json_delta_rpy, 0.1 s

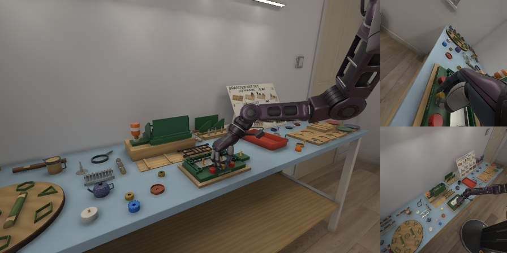R 411 -145 36, 0 0 -100, 65 76 0, 9, tips 12 27 105, 20 49 106, 5 49 105, -8 34 54, -18 33 49. Base. Camera 175 391 355, 55 -79 -29, -82 -57 -1

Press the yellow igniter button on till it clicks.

{"arm": {"position": {"x": -0.1, "y": -0.2, "z": 0.8}, "grip": 0.00}}
